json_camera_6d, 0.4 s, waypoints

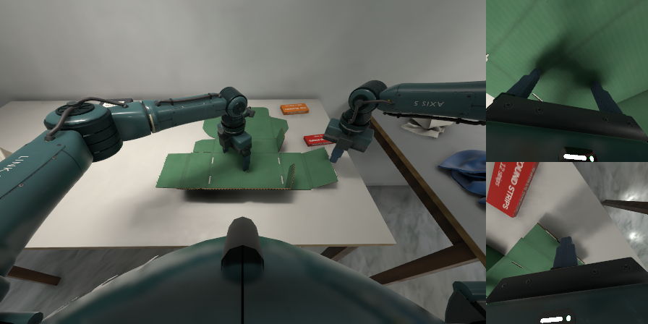R 288 -13 580, 1 65 76, 86 38 -34, 0. L -27 -14 625, 0 66 75, 64 58 -51, 99. Base. Head 0 49. Camera 474, 0 -66 -75
{"right": {"position": [0.288, -0.013, 0.580], "rotation": [0.509, -0.656, 0.557, 0.861, 0.381, -0.337], "gripper": 0.000}, "left": {"position": [-0.027, -0.014, 0.625], "rotation": [0.767, -0.484, 0.422, 0.642, 0.576, -0.506], "gripper": 0.099}, "base": [0.000, 0.000, 0.000], "head": [-0.002, 0.851]}

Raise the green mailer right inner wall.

{"right": {"position": [0.248, -0.032, 0.557], "rotation": [0.507, -0.652, 0.564, 0.862, 0.386, -0.329], "gripper": 0.000}, "left": {"position": [-0.027, -0.004, 0.634], "rotation": [0.770, -0.479, 0.422, 0.638, 0.577, -0.510], "gripper": 0.100}, "base": [0.000, 0.000, 0.000], "head": [-0.005, 0.842]}
